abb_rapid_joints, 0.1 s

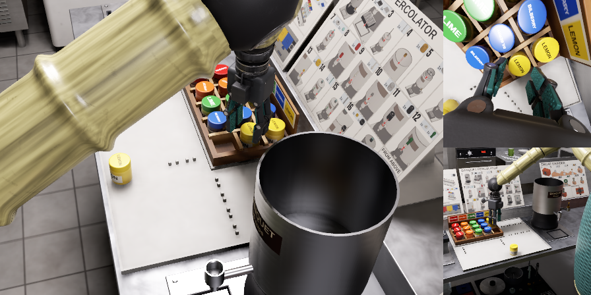R joints 121 12 37 91 -51 -51 29, 801 -32 91, 0 0 -100, 36 -93 0, 50. Torso joints 599. Camera 232 -666 842, 45 56 -69, 80 -60 2
MoveAbsJ [120.8,12.1,37.2,90.7,-50.9,-51.0,28.6], vmax, fine, tool0;
g_MoveTo 49.9;
Set_torso [599.0];

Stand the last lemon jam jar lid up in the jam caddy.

MoveAbsJ [122.9,12.4,37.6,92.7,-50.4,-51.6,29.5], vmax, fine, tool0;
g_MoveTo 53.9;
